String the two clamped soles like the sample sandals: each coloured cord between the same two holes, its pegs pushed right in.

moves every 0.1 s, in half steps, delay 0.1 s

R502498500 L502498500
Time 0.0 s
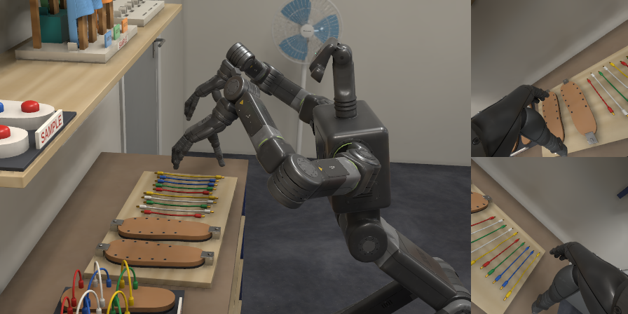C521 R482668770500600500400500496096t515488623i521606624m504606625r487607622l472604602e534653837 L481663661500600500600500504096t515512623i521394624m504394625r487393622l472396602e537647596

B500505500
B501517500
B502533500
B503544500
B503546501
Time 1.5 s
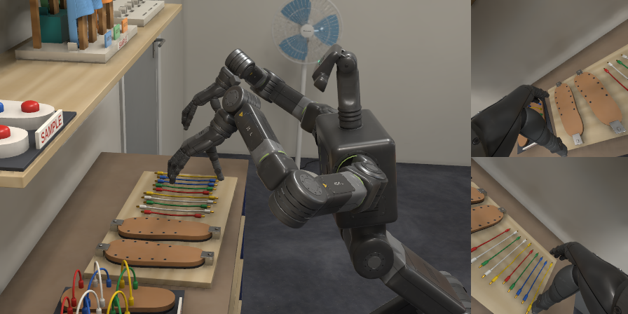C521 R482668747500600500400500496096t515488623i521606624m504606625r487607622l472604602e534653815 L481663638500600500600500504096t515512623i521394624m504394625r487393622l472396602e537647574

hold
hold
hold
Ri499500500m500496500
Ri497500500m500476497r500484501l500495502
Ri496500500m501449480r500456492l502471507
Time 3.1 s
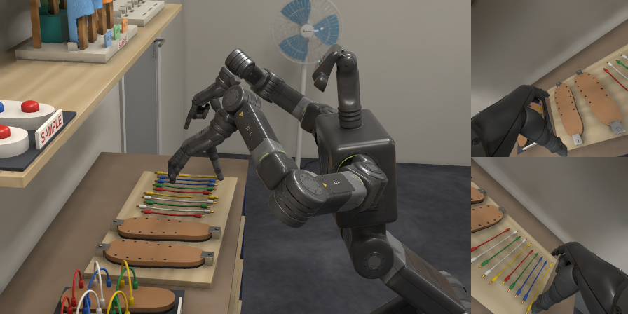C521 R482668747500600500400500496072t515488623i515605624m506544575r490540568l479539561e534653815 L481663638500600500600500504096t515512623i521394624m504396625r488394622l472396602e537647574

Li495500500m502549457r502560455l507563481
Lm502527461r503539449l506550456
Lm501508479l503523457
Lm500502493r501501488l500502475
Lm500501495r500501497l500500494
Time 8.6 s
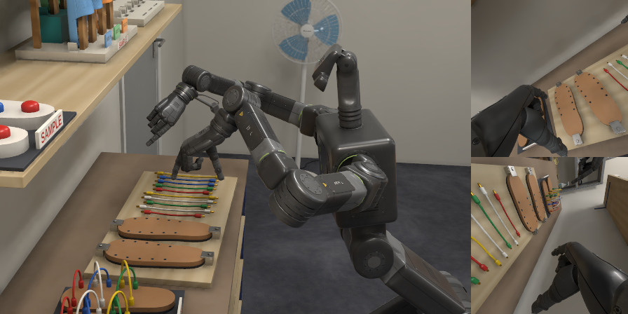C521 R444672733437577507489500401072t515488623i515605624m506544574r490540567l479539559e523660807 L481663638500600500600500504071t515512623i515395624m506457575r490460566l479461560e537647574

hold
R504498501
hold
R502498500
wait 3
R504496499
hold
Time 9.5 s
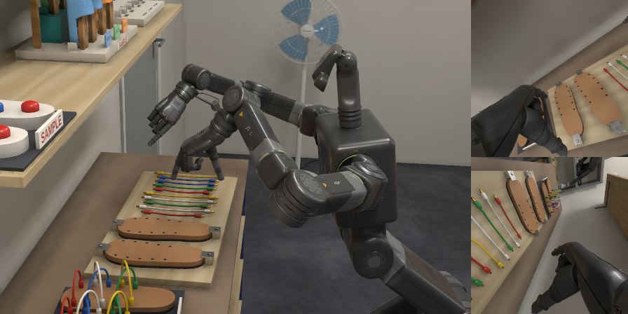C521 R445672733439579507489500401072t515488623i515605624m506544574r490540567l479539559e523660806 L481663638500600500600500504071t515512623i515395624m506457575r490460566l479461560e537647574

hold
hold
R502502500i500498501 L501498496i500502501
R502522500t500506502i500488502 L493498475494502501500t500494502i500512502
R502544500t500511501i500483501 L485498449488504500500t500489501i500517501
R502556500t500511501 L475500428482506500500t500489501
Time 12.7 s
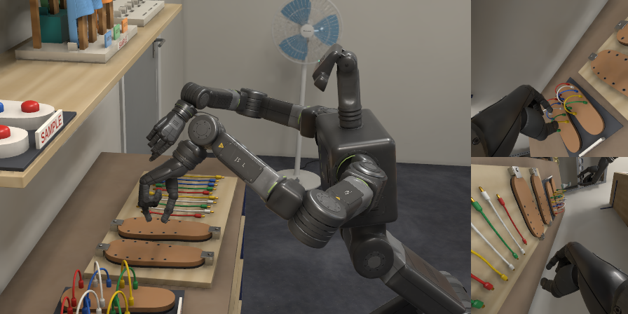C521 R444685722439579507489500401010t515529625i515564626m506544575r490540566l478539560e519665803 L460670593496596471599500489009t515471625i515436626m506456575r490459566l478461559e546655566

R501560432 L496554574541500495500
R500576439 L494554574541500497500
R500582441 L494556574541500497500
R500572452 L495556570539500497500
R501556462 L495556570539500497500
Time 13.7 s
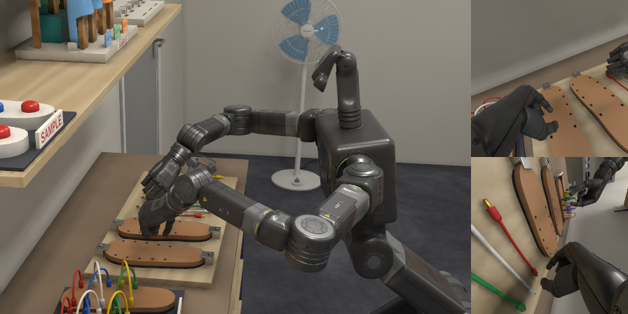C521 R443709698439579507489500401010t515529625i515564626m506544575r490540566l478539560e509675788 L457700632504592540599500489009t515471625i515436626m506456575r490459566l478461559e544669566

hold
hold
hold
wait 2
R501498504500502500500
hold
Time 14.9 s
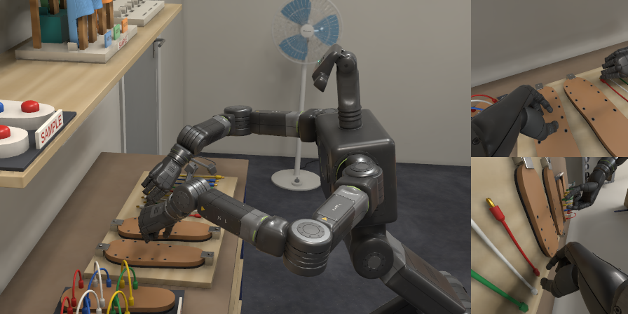C521 R444712698439579506490500401008t515530625i515563626m506544575r490540566l478539560e509676788 L456703636505588546599500489009t515471625i515436626m506456575r490459566l478461559e543672567

R502528502500498502500
R502514502
hold
hold
Rt500503500i500496500 L502498502
Rt501505500i501494500
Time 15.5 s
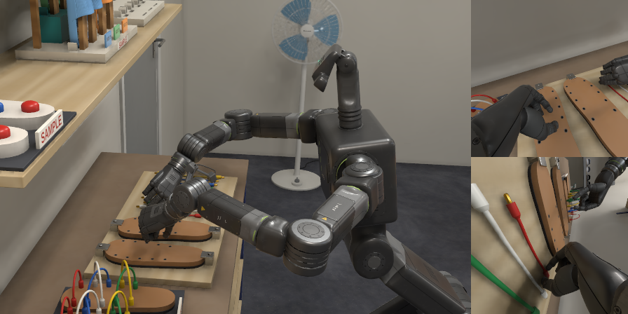C521 R444717698438578505491500400007t515531625i515562626m506544575r490540566l478539560e510680788 L456703636505588546599500489009t515471625i515436626m506456575r490459566l478461559e543672567

Rt501506500i501493500
Rt500505500i501492499
Rt500501500i501491499
Rt500504498i501492497m500500499
Rt501509497i502488496m500500497r500500498l501500498
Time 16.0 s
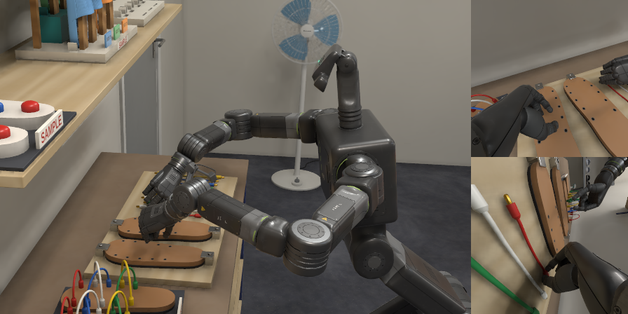C521 R444717698438578505491499400001t515535625i515559627m506544575r490540566l478539560e510680788 L456703636505588546599500489009t515471625i515436626m506456575r490459566l478461559e543672567

Rt502514495i503486494r500500497
Rt502512496m500500497l501500497
Rt502512496i503485495m500500497r500500497
Rt501511497m500500497r500500497l501500498
Rm500500497l500500498
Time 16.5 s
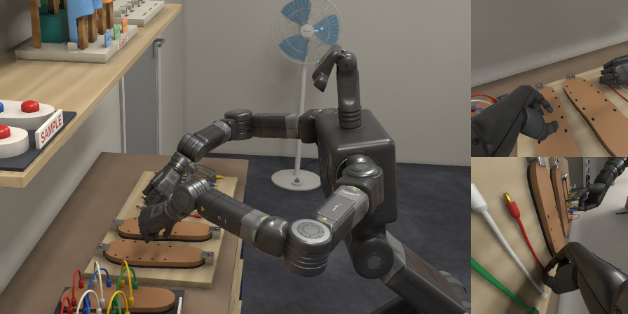C521 R444717698438578505491499400000t515537624i516559626m506544570r490540562l479539556e510680788 L456703636505588546599500489009t515471625i515436626m506456575r490459566l478461559e543672567

Rm500500497r500500497l500500498
hold
R499502504t502510496m500500497r500501497l500501498
R481498506501500496500
R458496509m500500497r500501498l500501498
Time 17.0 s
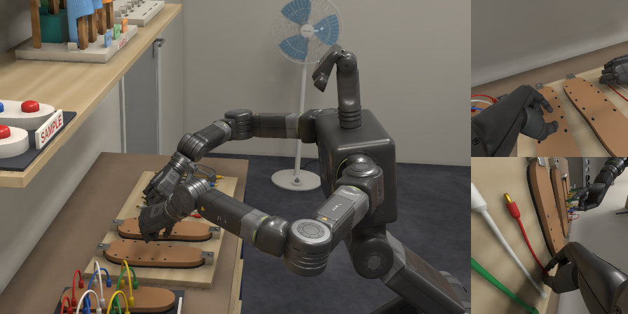C521 R443717698438579505491499400000t515537624i517558627m506544566r490540559l479540553e510680788 L457703636505588546599500489009t515471625i515436626m506456575r490459566l478461559e543672567

R436496510501500496500
R424496508501500496500t502508498i500490497m500501498r500501499l500501498
R418494509501500496500t502505499i500493498m500501500r499502499l500501500
R420494509501500496500t502507498i500492497m500500501r499501500
R426498508499500496500t502509498i501491497
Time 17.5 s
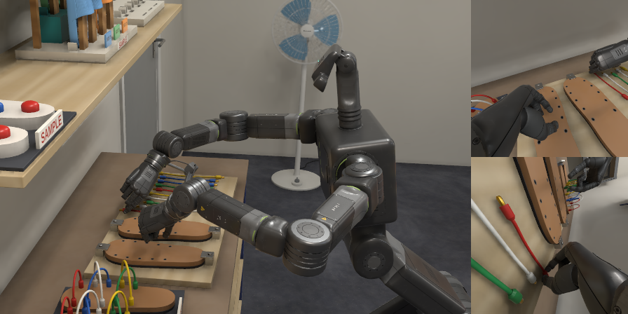C521 R425717700442581505491500400001t515535624i516557626m506545563r490542557l478541552e506678781 L456703636505588546599500489009t515471625i515436626m506456575r490459566l478461559e543672567

R436506508t502511497i502490497
R455514506t502512496i502489496m500501499r500501499l500500499
R471516504500500500500t502512496i502487495
R488510502t501508498i501490497
R496504503t501505499i501493498m500499501r500500501l501500501
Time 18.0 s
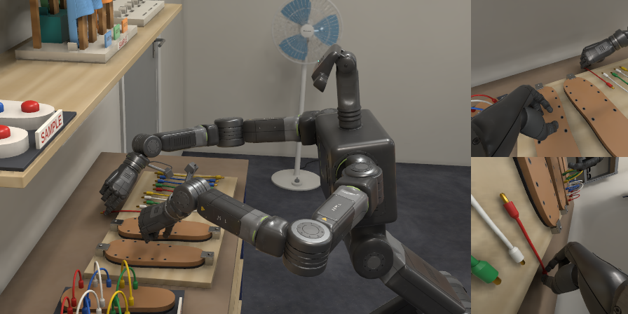C521 R412719701444583505492500400000t516536624i516557626m506545564r490543556l478542551e502680769 L456703636505588546599500489009t515471625i515436626m506456575r490459566l478461559e543672567

Rt501506498m500499502l501499502
Rr500499502
Rt500505499i500495499
Rt500502500i500498500m500500499r500500499l500501499
Rt500499500i500501500l500501499
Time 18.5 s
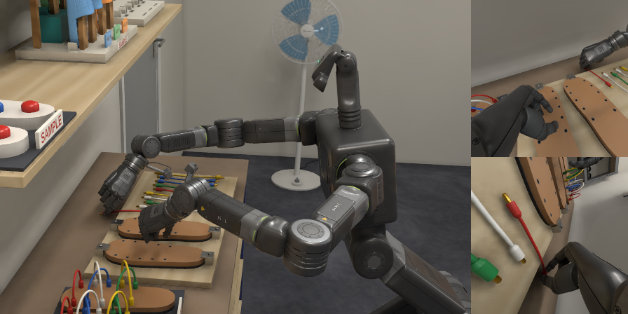C521 R412720701444583505491500400001t516535625i516557627m506544565r490542558l478541553e502680768 L456703636505588546599500489009t515471625i515436626m506456575r490459566l478461559e543672567

Rt500499500
Rt500498500i500502500
Rt500497500i500503500
Rt500495500i499506499m500500501r500500501l500499501
Rt499497500i499504499m500500502r500498503l500498504
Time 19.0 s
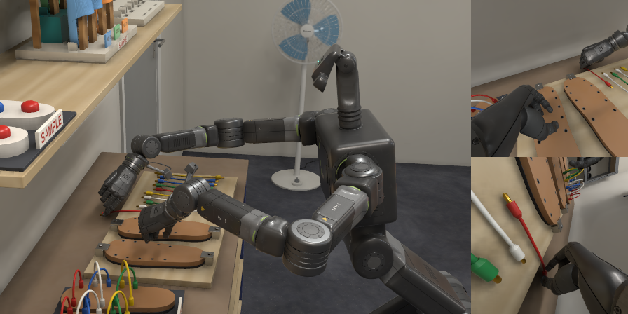C521 R412720701444583505491500400005t516532625i516560626m506544564r490542557l478542552e502680768 L456703636505588546599500489009t515471625i515436626m506456575r490459566l478461559e543672567

Rt499499499m500499507r500498506l500499503
Rt499501500l500500503
R502498502500500502500t500501500i500499500m500501504r500500504l500501503
R504502501501502508500m500500502r500500502l501500502e501496510
R506506501502502516500m500500502r500500502
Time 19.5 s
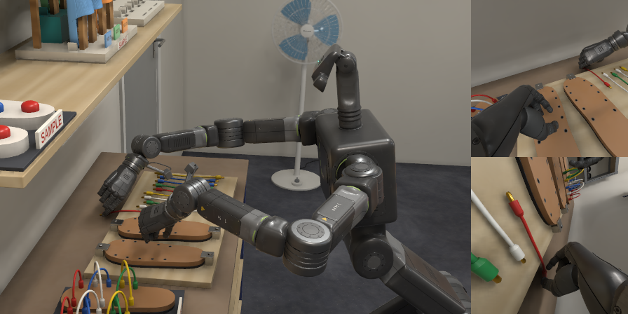C521 R412720701443582505491500400008t515531625i515563626m506544571r490540564l478541557e502680768 L456703636505588546599500489009t515471625i515436626m506456575r490459566l478461559e543672567

R508508501501500520500m500500503r500500502l501500501
R508508503502500518500l500500501
R506504501500500512500
Rl500499501
hold
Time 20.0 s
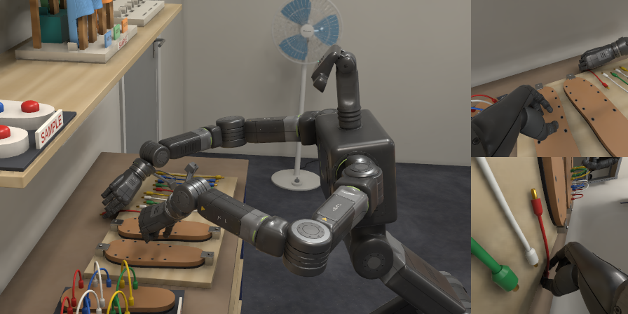C521 R412722701432573506491500400007t515531625i515562626m507544574r490540566l478540558e503681774 L456703636505588546599500489009t515471625i515436626m506456575r490459566l478461559e543672567

hold
Rl501499501
hold
Rt500503500i500497500
Rt500506500i501494500 L502498502
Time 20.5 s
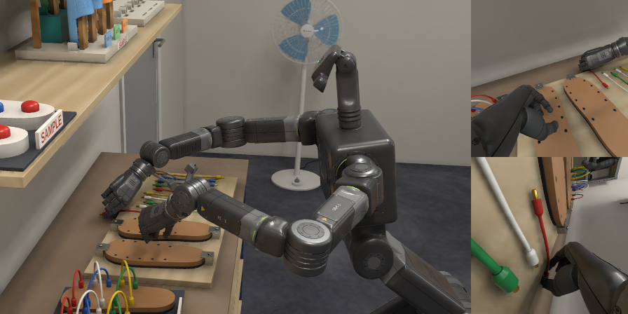C521 R412722701432573506491500400007t515531625i515562626m507544574r490540566l479539560e503681774 L456703636505588546599500489009t515471625i515436626m506456575r490459566l478461559e543672567

Ri501494500 L499500504
Rt500506500i501493500
Rt501504499i501495499
R501500504t501510496i502490496m500500498r500500498l500501498
Rt502516494i503484493m500500497r500500497l500500497
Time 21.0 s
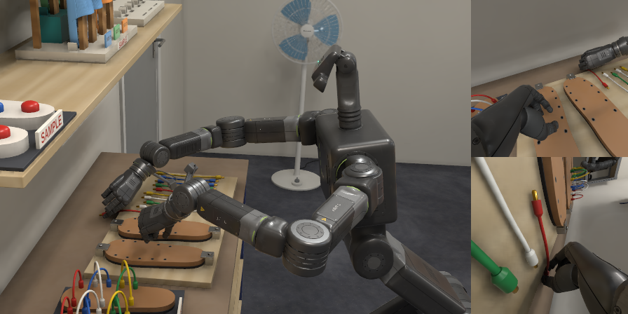C521 R412722701432573506491500400001t515535625i516559627m507544574r490540566l479539560e503681774 L456703636505588546599500489009t515471625i515436626m506456575r490459566l478461559e543672567

Rt502516494i503483493m500500497l501500497
Ri503482493m500500497r500500497l501500497
R506488503496504497500m500500497r500500497
R510474501491510493500t502515495m500500497l500500498
R512456500487514490500t502514495i502484494m500500497r500500497l500500498
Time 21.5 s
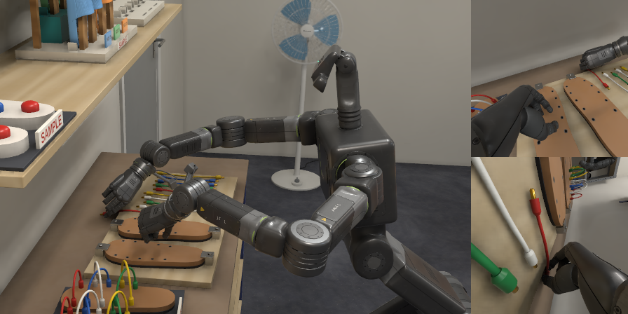C521 R413721701433574506489498401000t515537624i516558626m507544569r490540561l479539555e504681774 L456704636505588546599500489009t515471625i515436626m506456575r490459566l478461559e543672567

R514448500485518490500t502509497i501489496m500500497l500501498
R516440500482522487500t502507498i501492497m500500497r500501497l500501498
R518440498480522485500m500500497
R516442498478522485500l500501499
R516448498478524485500r500502499
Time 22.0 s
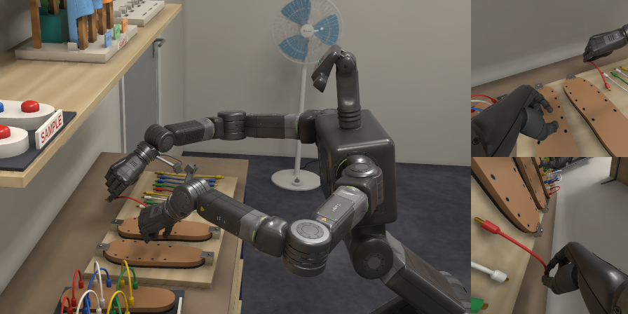C521 R417707701443582505471485406001t515535624i516558626m507544565r490541558l479540553e504676777 L456703636505588546599500489009t515471625i515436626m506456575r490459566l478461559e543672567

R516454498480524485500
R519460496480524485500e499482504
R519468494478524483500
R517474494478524483500
R517476494480524485500
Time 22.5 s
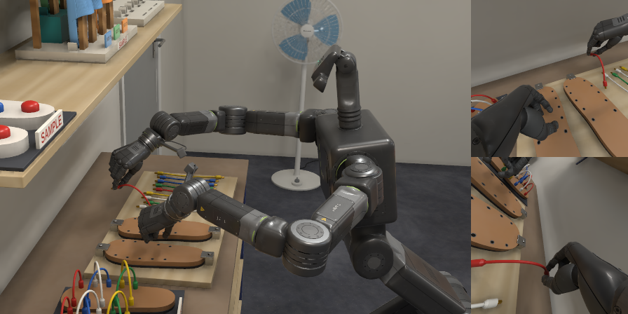C521 R421698699456590499448473419001t515535624i516558625m507544564r490542557l478541552e504672779 L456703636505588546599500489009t515471625i515436626m506456575r490459566l478461559e543672567

R517476494480524485500
R517476494478526485500
R517478494478524485500
R519478493478524485500
R517476494478524485500
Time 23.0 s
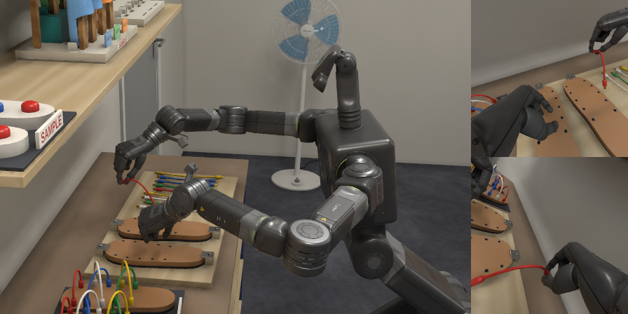C521 R426692697467594490428468438001t515535625i516558625m507544564r490542557l478541552e504672779 L456703636505588546599500489009t515471625i515436626m506456575r490459566l478461559e543672567

R517478494480524485500
R515480492480524483500
R513484490480524483500
R510488489478524485500
R508492489478524485500
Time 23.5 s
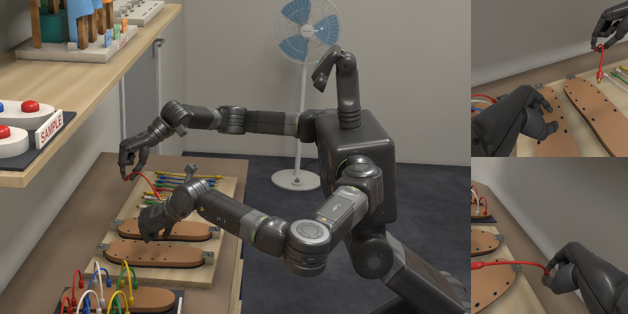C521 R429688694477595478413470462001t515535625i516558625m507544564r490542557l478541552e504672778 L456703636505588546599500489009t515471625i515436626m506456575r490459566l478461559e543672567

R506494489478524485500
R504496486480524485500e496502485
R502500486480524485500e496502483
R502498486480524485500
R502500488478524485500
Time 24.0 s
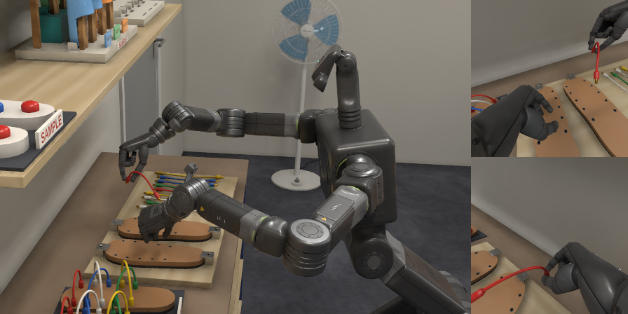C521 R430687689483592464403477488001t515535625i516558625m507544564r490542557l478541552e503674774 L456703636505588546599500489009t515471625i515436626m506456575r490459566l478461559e543672567

R504498486478524485500
R504498486480524485500
R504500486480524485500
R506506487480522485500
R510516489482520487500
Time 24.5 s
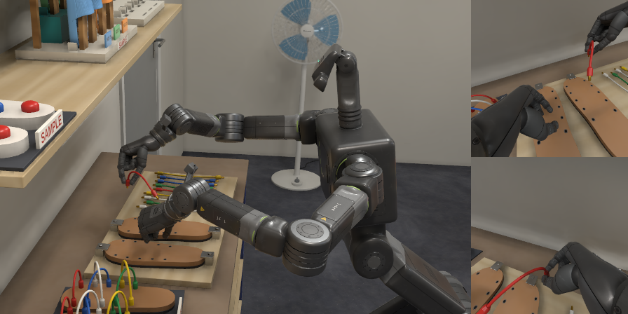C521 R431688684486585450401491513001t515535625i516558625m507544564r490542557l478541552e502676770 L456703636505588546599500489009t515471625i515436626m506456575r490459566l478461559e543672567

R515528490485516490500
R519542493491512493500
R519550494493508495500e505530505
R516554498e507528507
R514554500498500498500
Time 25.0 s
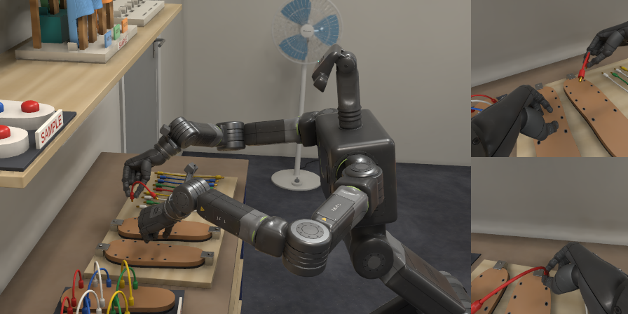C521 R434698682485581443403500525001t515535625i516558625m507544564r490542557l478541552e503683769 L456704636505588546599500489009t515471625i515436626m506456575r490459566l478461559e543672567

R512542502
R508536503
R502516502
hold
R502498502
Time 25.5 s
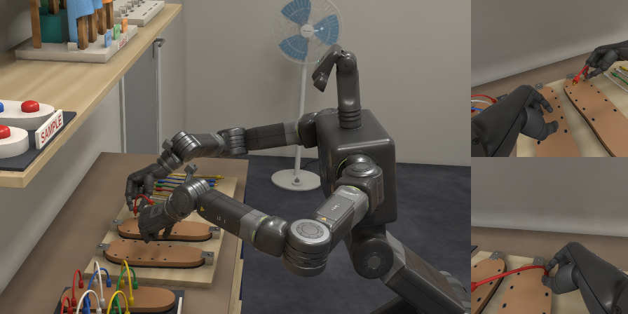C521 R436707681486581443403500524001t515535625i516558625m507544564r490542557l478541552e505689770 L456703636505588546599500489009t515471625i515436626m506456575r490459566l478461559e543672567

hold
hold
hold
hold
R500498498
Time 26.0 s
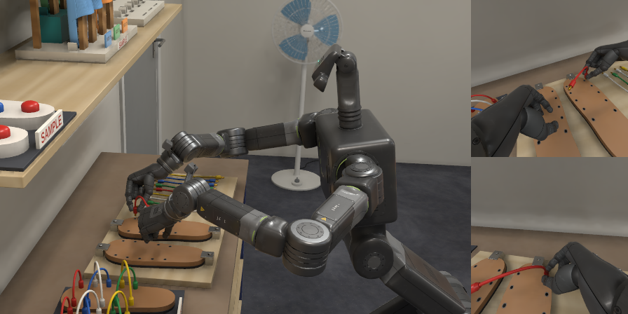C521 R436707681486581443403500524001t515535625i516558625m507544564r490542557l478541552e505689770 L456703636505588546599500489009t515471625i515436626m506456575r490459566l478461559e543672567

R501502496
R500506498
R502508502
R502508502
R502508502
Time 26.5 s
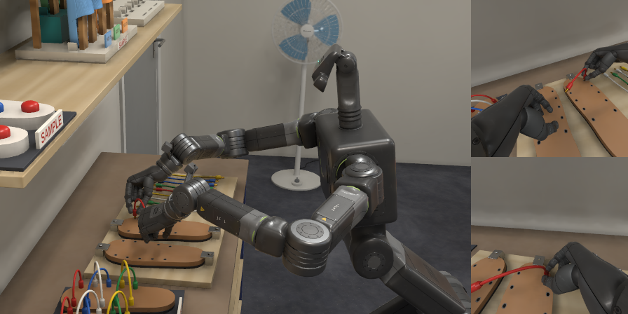C521 R435709681486581443403500524001t515535625i516558625m507544564r490542557l478541552e505690770 L456703636505588546599500489009t515471625i515436626m506456575r490459566l478461559e543672567

R502506502
Rt502509497i501493498
R502502502t502511497i501492498
Rt501512496i501490497r499500499l500501499
Rt501513496i502488496m500501499
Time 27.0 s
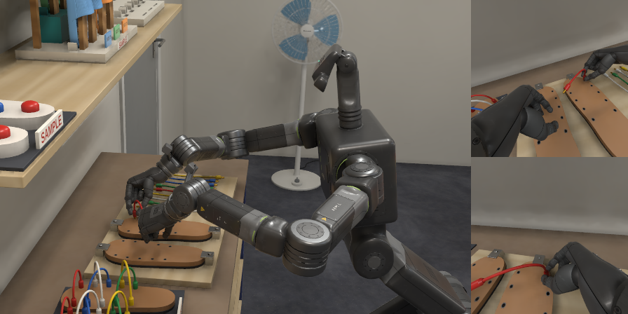C521 R435710681486581443403500524000t517536624i516558626m507544564r490543557l478541552e505691770 L456703636505588546599500489009t515471625i515436626m506456575r490459566l478461559e543672567

Rt501514495i502486495
Rt501515495i503485495r500501499
Rt502521492i504478491r500501500
R503500504t503530486i506470485
R505502505
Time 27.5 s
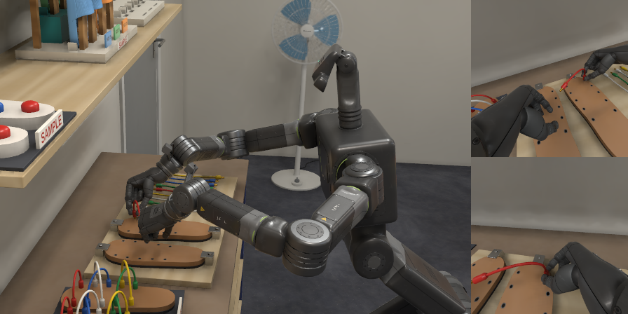C521 R435710681486581443403500524000t517537624i516557626m507545563r490543556l478542551e505691770 L456703636505588546599500489009t515471625i515436626m506456575r490459566l478461559e543672567

R505506505
R505510505
R507514505
R507518505
R505516505
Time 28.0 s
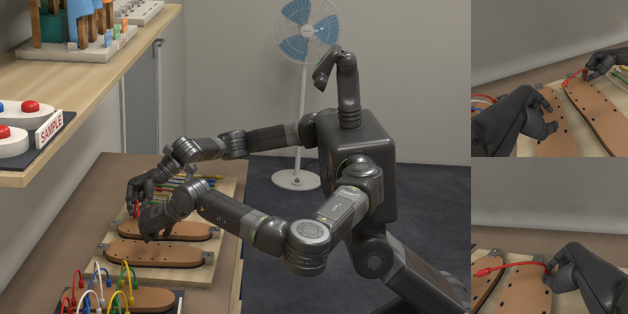C521 R436711681485580442403500524000t517538624i516558626m507545563r490543556l478542551e505692770 L456703636505588546599500489009t515471625i515436626m506456575r490459566l478461559e543672567

hold
R505514505
R508514503t501529486i506469484r500500499
hold
R508514501
